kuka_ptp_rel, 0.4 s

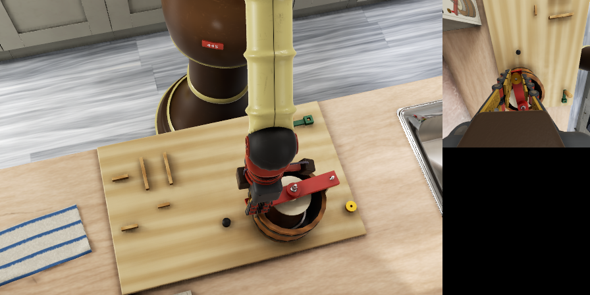R joints -15 29 28 72 0 51 85, 681 181 1119, 0 0 -100, -94 -34 0, 24. Torso joints 410. Base. Camera 1034 135 2141, -41 -4 -91, -18 98 4

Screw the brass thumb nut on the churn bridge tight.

PTP_REL {A1 0.04, A2 0.13, A3 -0.09, A4 -0.08, A5 0.20, A6 0.39, A7 -0.45}
GRIP(40.0)
